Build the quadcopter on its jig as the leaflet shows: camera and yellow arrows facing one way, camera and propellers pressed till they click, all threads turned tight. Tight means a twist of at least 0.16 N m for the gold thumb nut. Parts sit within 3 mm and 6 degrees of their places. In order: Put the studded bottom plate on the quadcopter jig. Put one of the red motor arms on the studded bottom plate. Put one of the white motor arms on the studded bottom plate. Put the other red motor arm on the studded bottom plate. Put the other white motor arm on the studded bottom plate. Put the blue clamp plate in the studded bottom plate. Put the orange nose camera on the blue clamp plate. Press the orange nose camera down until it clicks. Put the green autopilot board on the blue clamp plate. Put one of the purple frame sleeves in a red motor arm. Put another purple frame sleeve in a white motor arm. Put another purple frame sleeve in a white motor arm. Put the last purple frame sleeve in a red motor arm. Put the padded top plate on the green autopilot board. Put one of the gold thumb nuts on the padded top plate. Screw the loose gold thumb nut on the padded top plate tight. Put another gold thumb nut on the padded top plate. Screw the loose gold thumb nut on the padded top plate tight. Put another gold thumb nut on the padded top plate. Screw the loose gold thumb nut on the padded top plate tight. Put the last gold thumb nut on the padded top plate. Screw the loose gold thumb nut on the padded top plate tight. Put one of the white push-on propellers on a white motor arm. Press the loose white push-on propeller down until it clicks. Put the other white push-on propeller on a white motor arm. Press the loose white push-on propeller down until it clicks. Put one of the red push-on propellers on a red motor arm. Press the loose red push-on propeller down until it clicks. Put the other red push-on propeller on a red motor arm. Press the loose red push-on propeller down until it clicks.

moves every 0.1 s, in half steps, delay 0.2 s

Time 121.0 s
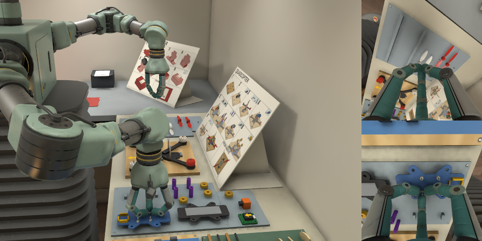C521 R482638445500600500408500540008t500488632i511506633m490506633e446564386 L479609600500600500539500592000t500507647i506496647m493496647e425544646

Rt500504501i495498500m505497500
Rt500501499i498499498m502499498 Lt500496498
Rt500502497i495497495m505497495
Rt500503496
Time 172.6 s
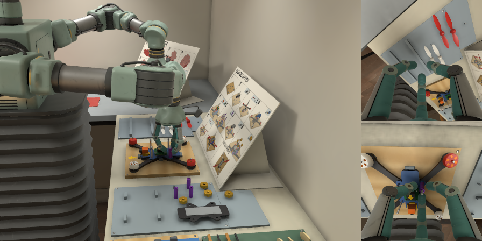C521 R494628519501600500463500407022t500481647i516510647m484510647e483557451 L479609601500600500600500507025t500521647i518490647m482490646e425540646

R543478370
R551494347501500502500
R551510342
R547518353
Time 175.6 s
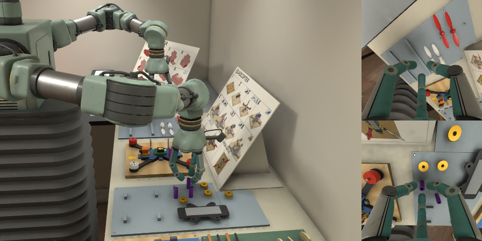C521 R508632480500600500463500407023t500480647i517510647m483510647e475556420 L479609601500600500600500507025t500521647i518490647m482490646e425540646

Rt500505500i496498500m504497500
Rt500506500i496497500m505497500
Ri496497500m505497500
Rt500506500i495497500m505497500
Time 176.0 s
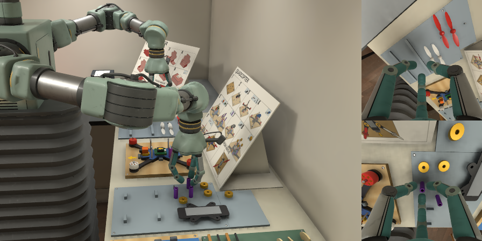C521 R507633480500600500463500407022t500481647i517510647m484510647e475557420 L479609601500600500600500507025t500521647i518490647m482490646e425540646

Rt500506500i495497500m505497500
Rt500506500i495497500m505497500
Rt500503498i496498497m504497497
Rt500506496i491495494m509494494
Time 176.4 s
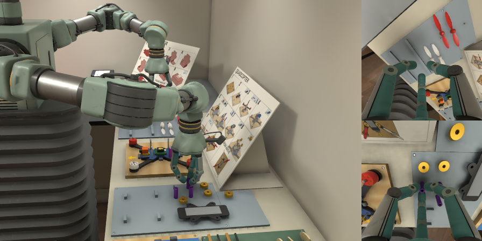C521 R507633480500600500463500407009t500488647i512507647m489507648e475557420 L479609601500600500600500507025t500521647i518490647m482490646e425540646

Rt500510493i486492490m514491490
Rt500511494m515492491
hold
Rt500510495i487493493
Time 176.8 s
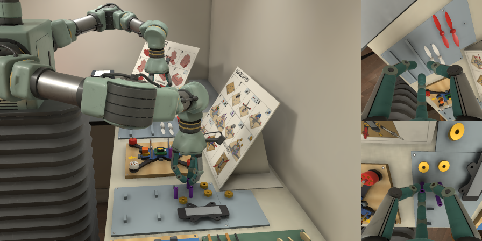C521 R507633480500600500463500407007t500489646i511506646m490506647e475557420 L479609601500600500600500507025t500521647i518490647m482490646e425540646

hold
hold
R499482498
R496466502
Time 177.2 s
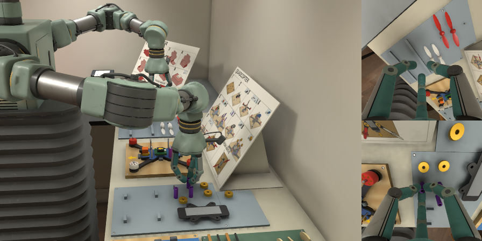C521 R507633480500600500463500407006t500490646i511506646m490506647e475557420 L479609601500600500600500507025t500521647i518490647m482490646e425540646

R488456511
R476454527
R458456553
R441454576
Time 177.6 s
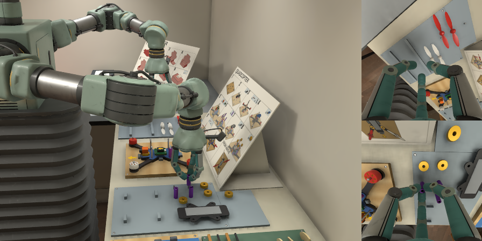C521 R507630480500600500462500407006t500490646i511506646m490506647e475555419 L479609601500600500600500507025t500521647i518490647m482490646e425540646

R425454596
R415454608
R410458615
R409460616
